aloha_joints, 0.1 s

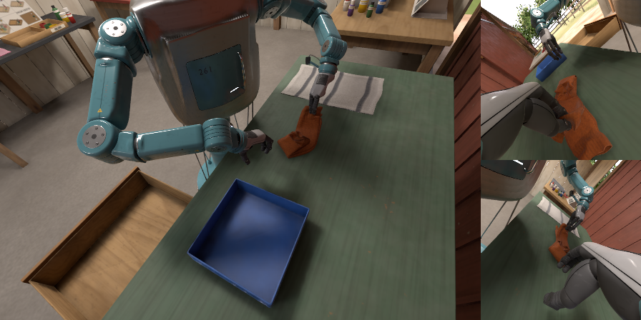R joints 69 34 -78 103 91 -55 -39, 405 -20 881, -1 10 -100, -14 99 10, 56, tips 15 11 124, 21 82 126, 4 82 126. L joints -34 64 19 131 83 -47 -37, 320 295 861, 7 -9 -99, -57 81 -11, 0, tips 15 -36 125, 21 -50 125, 6 -50 126. Torso joints 297. Base. Camera 818 -243 1437, -59 24 -77, 48 87 -10
[-0.596, 1.119, 0.334, 2.283, 1.445, -0.813, -0.639, 0.00, 0.015, -0.036, 0.125, 0.021, -0.050, 0.125, 0.006, -0.050, 0.126, 1.200, 0.591, -1.357, 1.806, 1.589, -0.968, -0.680, 0.58, 0.015, 0.011, 0.124, 0.021, 0.082, 0.126, 0.004, 0.082, 0.126, 0.297, 0.000, 0.000, 0.000]

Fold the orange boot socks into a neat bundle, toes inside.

[-0.366, 1.323, 0.146, 2.350, 1.397, -0.836, -0.424, 0.00, 0.019, -0.070, 0.109, 0.019, -0.028, 0.115, 0.005, -0.038, 0.119, 1.200, 0.591, -1.357, 1.806, 1.589, -0.967, -0.680, 0.58, 0.015, 0.011, 0.124, 0.021, 0.081, 0.126, 0.004, 0.083, 0.126, 0.297, 0.000, 0.000, 0.000]
